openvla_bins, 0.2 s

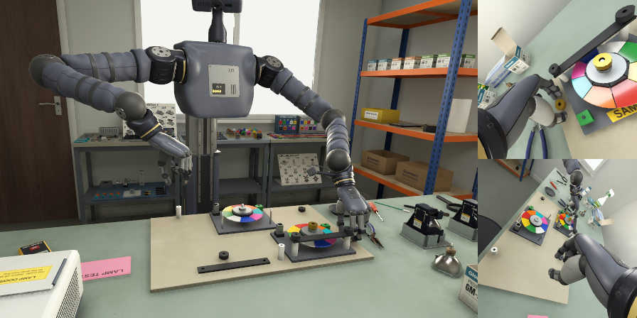R -167 57 800, -3 97 24, 99 0 15, 14, tips 15 27 124, 15 68 125, 6 44 74, -10 40 66, -21 39 60. L 318 219 878, -3 97 24, -28 -24 93, 34, tips 15 -22 124, 24 -71 126, 6 -72 125, -10 -40 66, -21 -39 59. Base. Camera 444, 3 -97 -24

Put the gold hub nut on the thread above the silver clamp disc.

128 128 128 128 128 128 37 128 128 128 128 128 128 128 128 128 128 128 128 128 128 128 128 129 128 127 127 128 91 128 128 128 128 128 128 128 128 128 128 128 128 128 128 128 128 128 128
